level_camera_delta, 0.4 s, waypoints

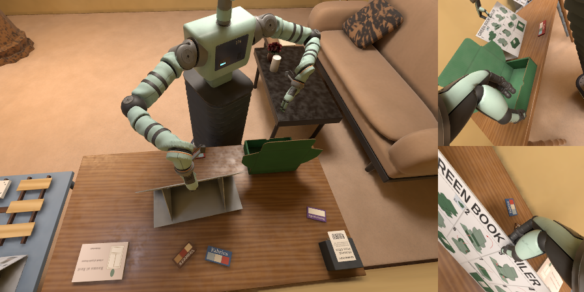R -91 737 307, -12 92 37, 30 38 -87, 0, tips 13 34 104, 17 43 104, 3 42 105. L 364 791 765, 0 100 -1, 53 0 85, 35, tips 13 -15 104, 18 -63 105, 4 -63 105. Base. Camera 1769, 1 84 54, 100 -2 0

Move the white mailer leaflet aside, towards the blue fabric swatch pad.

R511516468513500505501t505536477i498478486m502484489 L500500501500500500499t500500500i500501500m500500500 B500500500
